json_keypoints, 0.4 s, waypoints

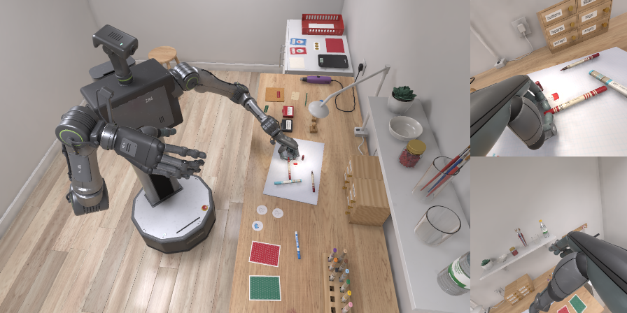R 706 -61 1537, 2 83 -56, 100 3 9, 114, tips 18 -13 147, 25 124 148, 5 125 149, -15 125 145, -33 123 122. L 499 600 753, 19 -15 -97, -63 -78 0, 0, tips 21 -42 128, 22 -65 130, 8 -54 75, -12 -51 67, -26 -49 61. Camera 1207 -250 2102, -53 36 -77, 61 79 -5
{"right": {"points": [702.9, -160.8, 1604.0, 639.0, -63.1, 1531.4, 772.6, -59.1, 1543.2], "thumb": [17.7, -12.7, 147.0], "index": [25.1, 124.1, 148.4], "middle": [4.7, 124.6, 149.1], "ring": [-14.9, 125.1, 144.7], "little": [-33.4, 123.0, 122.4]}, "left": {"points": [476.2, 617.7, 869.4, 492.4, 592.0, 752.9, 505.1, 607.5, 752.9], "thumb": [20.9, -42.3, 127.8], "index": [22.1, -65.5, 130.3], "middle": [7.7, -53.8, 75.0], "ring": [-11.6, -51.3, 66.9], "little": [-26.0, -49.4, 60.7]}}

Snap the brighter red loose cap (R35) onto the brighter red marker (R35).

{"right": {"points": [703.1, -160.7, 1603.9, 639.2, -63.0, 1531.3, 772.8, -59.0, 1543.2]}, "left": {"points": [476.3, 617.4, 868.2, 491.7, 590.8, 751.7, 505.9, 608.2, 751.8], "thumb": [20.7, -40.0, 128.3], "index": [22.0, -66.5, 130.4], "middle": [7.7, -53.8, 75.1], "ring": [-12.0, -51.8, 66.7], "little": [-26.1, -49.4, 61.1]}}
